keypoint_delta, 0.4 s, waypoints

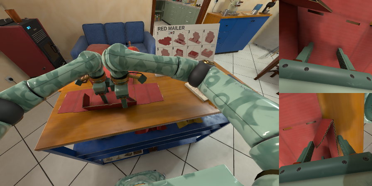R -72 359 277, 0 100 0, 14 0 -99, 67. L -186 404 335, 1 100 0, -15 0 99, 66. Base. Head -11 49. Camera 418, 0 75 66, 100 0 0

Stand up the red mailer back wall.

R513446516497501519503500478 L499515501501502501502500492 B500500500
